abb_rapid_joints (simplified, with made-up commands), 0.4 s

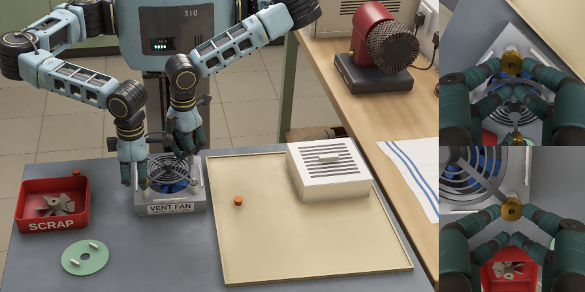R joints 96 36 -97 93 -86 86 -120, 501 -135 93, 0 0 -100, 100 -4 0, 20, tips 18 -18 131, 19 18 131, -19 7 127, -19 -10 128. L joints 117 11 -116 101 -66 66 119, 402 -12 92, 0 0 -100, 77 64 0, 19, tips 19 17 131, 19 -18 131, -19 -6 128, -19 9 128. Torso joints 684. Base. Camera 1542 -82 977, -79 11 -61, 13 99 0
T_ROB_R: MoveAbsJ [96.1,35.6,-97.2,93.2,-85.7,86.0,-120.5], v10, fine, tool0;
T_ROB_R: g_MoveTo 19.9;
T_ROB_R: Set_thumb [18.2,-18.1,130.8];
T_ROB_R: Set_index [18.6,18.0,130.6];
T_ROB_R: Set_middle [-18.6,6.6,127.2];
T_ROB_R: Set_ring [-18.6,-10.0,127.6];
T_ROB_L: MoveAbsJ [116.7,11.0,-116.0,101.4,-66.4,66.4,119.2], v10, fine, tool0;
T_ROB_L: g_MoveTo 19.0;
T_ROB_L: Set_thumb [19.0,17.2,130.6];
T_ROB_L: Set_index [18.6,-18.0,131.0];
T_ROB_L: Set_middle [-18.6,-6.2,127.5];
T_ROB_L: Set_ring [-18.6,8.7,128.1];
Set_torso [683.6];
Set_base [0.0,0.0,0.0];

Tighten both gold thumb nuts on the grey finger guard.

T_ROB_R: MoveAbsJ [98.7,35.8,-99.9,96.7,-83.6,83.9,-59.2], v40, fine, tool0;
T_ROB_R: g_MoveTo 4.4;
T_ROB_R: Set_thumb [18.1,-6.9,126.6];
T_ROB_R: Set_index [18.6,1.9,124.7];
T_ROB_R: Set_middle [-18.6,2.2,124.8];
T_ROB_R: Set_ring [-18.6,-4.7,125.3];
T_ROB_L: MoveAbsJ [112.4,13.4,-110.5,104.9,-72.0,70.4,65.9], v60, fine, tool0;
T_ROB_L: g_MoveTo 5.0;
T_ROB_L: Set_thumb [19.0,12.6,129.6];
T_ROB_L: Set_index [18.6,-9.2,129.1];
T_ROB_L: Set_middle [-18.6,-9.7,129.2];
T_ROB_L: Set_ring [-18.6,12.3,129.6];
Set_torso [682.7];
Set_base [-0.2,0.1,0.0];
